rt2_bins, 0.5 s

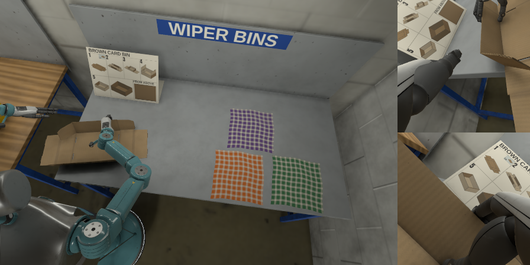R 623 49 850, 35 16 -92, 84 38 39, 41, tips 15 16 124, 21 68 125, 4 74 126. L 526 384 928, -6 -6 -100, -75 66 1, 26, tips 55 -104 74, 26 -139 102, 4 -150 107. Base. Camera 140 -542 1978, 44 5 -90, 21 -98 5

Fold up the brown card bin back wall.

0 125 126 128 131 121 127 151 128 132 128 128 129 128 128 127 128 128 128 128 128 128 128 184 128 128 128 128 126 126 128 128 128 128 128 128
